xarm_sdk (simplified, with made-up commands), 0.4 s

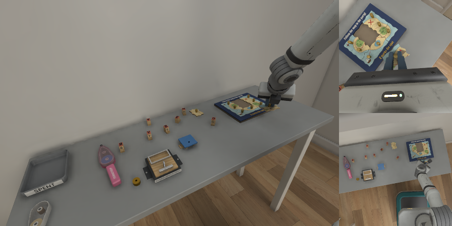R 572 -18 82, 42 -35 -83, -64 -77 0, 11. Camera 84 527 465, 83 -19 -53, -28 -96 -9
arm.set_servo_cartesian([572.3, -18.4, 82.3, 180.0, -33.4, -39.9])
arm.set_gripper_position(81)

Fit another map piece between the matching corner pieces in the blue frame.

arm.set_servo_cartesian([671.4, -3.3, 85.7, 179.6, -33.0, -33.3])
arm.set_gripper_position(0)
